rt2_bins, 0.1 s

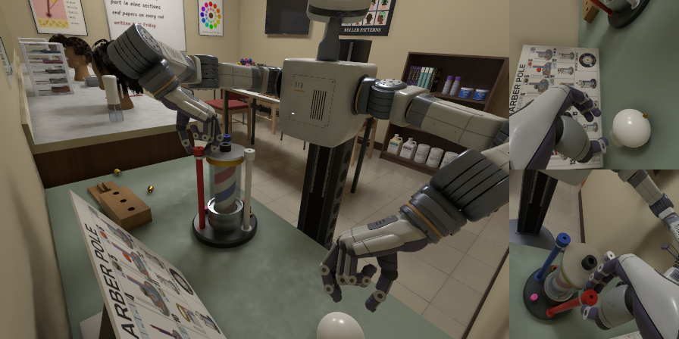R 590 -8 249, 0 0 -100, -79 62 0, 24, tips 15 27 125, 24 65 126, 6 66 126, -10 40 66, -21 39 60. L 619 392 134, 36 13 -92, -33 94 1, 33, tips 15 -23 124, 23 -71 125, 6 -71 125, -10 -40 66, -21 -39 59. Base. Camera 932 446 470, -69 -58 -44, -66 75 5

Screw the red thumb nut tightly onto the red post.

0 128 128 128 128 128 116 211 128 127 128 128 126 128 128 126 128 128 128 128 128 128 128 128 128 128 128 128 128 166 128 128 128 128 128 128 128 128 128 128 128 128 128 128 128 128 128 128
